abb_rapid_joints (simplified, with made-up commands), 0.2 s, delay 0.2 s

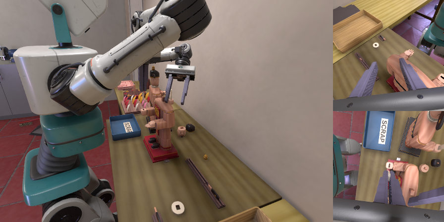R joints 130 32 -97 118 -55 77 6, 326 -47 301, 4 18 -98, 97 -24 0, 4. L joints 91 -9 -77 43 -52 96 -82, 412 -161 262, -56 -47 -68, -65 76 1, 57. Torso joints 337. Base. Camera -1 -704 518, 52 75 -41, 83 -56 1
T_ROB_R: MoveAbsJ [130.0,32.3,-97.5,117.8,-54.6,76.8,6.4], v10, fine, tool0;
T_ROB_R: g_MoveTo 3.6;
T_ROB_L: MoveAbsJ [91.2,-8.5,-77.0,42.8,-51.6,96.0,-81.6], v10, fine, tool0;
T_ROB_L: g_MoveTo 56.6;
Set_torso [337.1];
Set_base [0.0,0.0,0.0];

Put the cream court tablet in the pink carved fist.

T_ROB_R: MoveAbsJ [126.3,28.5,-100.8,118.4,-60.1,71.2,8.8], v100, fine, tool0;
T_ROB_R: g_MoveTo 0.3;
T_ROB_L: MoveAbsJ [90.8,-8.0,-77.5,44.0,-52.6,95.1,-82.1], v40, fine, tool0;
T_ROB_L: g_MoveTo 56.8;
